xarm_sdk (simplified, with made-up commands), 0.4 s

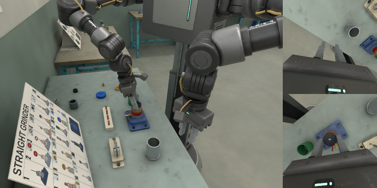R 343 -11 109, -19 25 -95, 78 63 1, 43. L 422 298 181, 0 0 -100, -18 -98 0, 31. Base. Camera 822 460 607, -61 -56 -55, -68 73 2
right.set_servo_cartesian([343.0, -11.2, 109.2, 179.6, -18.2, 129.1])
right.set_gripper_position(334)
left.set_servo_cartesian([421.9, 298.2, 181.0, -179.9, -0.1, -10.3])
left.set_gripper_position(239)
base.move(0.0, 0.0, 0.0)

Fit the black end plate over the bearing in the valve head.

right.set_servo_cartesian([342.4, -11.7, 109.4, 179.6, -18.2, 129.1])
right.set_gripper_position(412)
left.set_servo_cartesian([432.5, 281.2, 177.4, -179.9, -0.1, -9.5])
left.set_gripper_position(185)
